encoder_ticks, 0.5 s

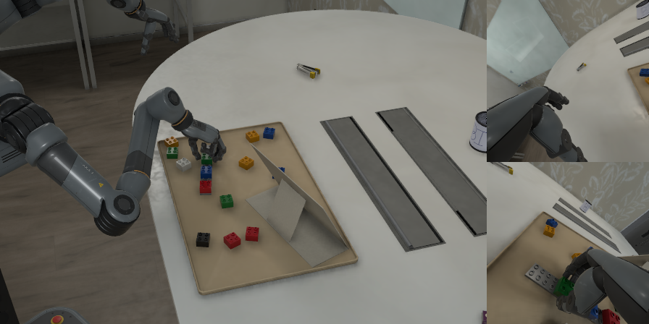R joints 6 56 -13 126 21 -99 79, 508 -371 1093, 1 1 -100, 68 -73 0, 33, tips 17 22 123, 26 71 125, 6 71 125, -14 43 57. L joints 99 32 -62 73 -114 89 -120, 601 -83 1312, 0 0 -100, -100 0 0, 96, tips 17 13 122, 29 -106 123, 6 -107 125, -18 -107 121. Torso joints 800. Camera -499 -1458 2225, 57 54 -62, 68 -73 0
2117,2681,1895,3482,2283,918,2945,33,17,22,123,26,71,125,6,71,125,-14,43,57,3176,2412,1346,2880,751,3057,679,96,17,13,122,29,-106,123,6,-107,125,-18,-107,121,800

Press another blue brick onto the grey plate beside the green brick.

2280,2666,1867,3353,2320,877,2921,40,17,18,123,26,75,125,6,75,125,-13,40,66,3176,2412,1346,2878,751,3055,678,96,17,13,122,29,-106,123,6,-107,125,-18,-107,121,800
